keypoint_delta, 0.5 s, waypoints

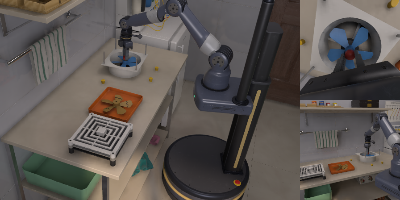R -83 993 1833, 0 100 -1, 40 0 -91, 29. Base. Camera 1087, 4 58 81, 100 -7 0

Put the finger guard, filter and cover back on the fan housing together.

R500500500494499514505499486 B500500500
